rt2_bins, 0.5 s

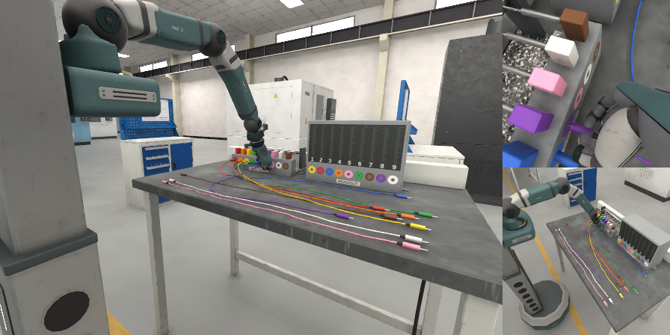R 749 21 41, 52 56 -65, -2 -75 -66, 0, tips 16 36 106, 18 56 108, 6 45 63. Base. Camera -201 -572 260, 81 56 -20, 57 -82 0

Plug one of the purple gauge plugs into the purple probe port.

0 132 130 129 128 128 128 255 127 128 127 128 128 128 128 128 128 128 128 128
